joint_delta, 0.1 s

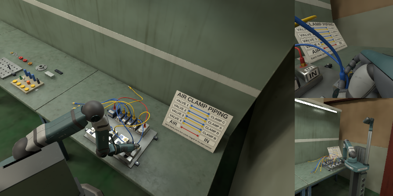R joints 103 58 126 -72 55, -25 -528 60, 34 -71 -62, -80 -56 20, 10, tips 18 30 106, 18 66 106, 7 43 73. Torso joints 700. Base. Camera -568 -117 1156, 54 -48 -70, -59 -80 9

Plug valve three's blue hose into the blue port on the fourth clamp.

R500504498496499490t500510496i502490496m500500497 B500500500
